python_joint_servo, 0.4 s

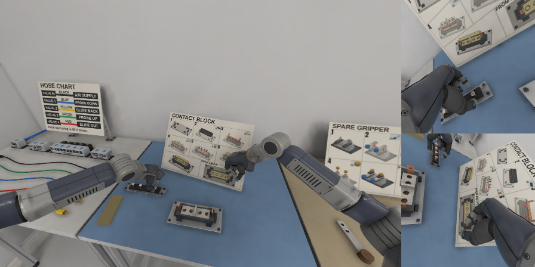R joints 45 75 -73 87 79 -69 -8, 560 -149 102, 0 0 -100, 71 71 0, 8, tips 15 30 125, 15 63 126, 7 44 74, -10 40 66, -21 39 59. L joints 48 86 -98 92 61 -53 43, 575 184 42, 0 0 -100, -98 20 0, 18, tips 15 -24 124, 15 -70 125, 6 -43 74, -10 -40 66, -22 -39 60. Torso joints 567. Base. Camera 124 -2 572, 86 -2 -52, -3 -100 0
right.servo_j([0.793, 1.307, -1.271, 1.519, 1.371, -1.202, -0.145])
right.gripper.move(0.008)
right.move_thumb(0.015, 0.030, 0.125)
right.move_index(0.015, 0.063, 0.126)
right.move_middle(0.007, 0.044, 0.074)
right.move_ring(-0.010, 0.040, 0.066)
right.move_little(-0.021, 0.039, 0.059)
left.servo_j([0.836, 1.499, -1.709, 1.608, 1.062, -0.917, 0.750])
left.gripper.move(0.018)
left.move_thumb(0.015, -0.024, 0.124)
left.move_index(0.015, -0.070, 0.125)
left.move_middle(0.006, -0.043, 0.074)
left.move_ring(-0.010, -0.040, 0.066)
left.move_little(-0.022, -0.039, 0.060)
torso.move(0.567)
base.move(0.000, 0.000, 0.000)

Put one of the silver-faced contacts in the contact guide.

left.servo_j([0.834, 1.477, -1.722, 1.601, 1.037, -0.904, 0.756])
left.gripper.move(0.009)
left.move_thumb(0.015, -0.030, 0.124)
left.move_index(0.015, -0.062, 0.126)
left.move_middle(0.006, -0.044, 0.074)
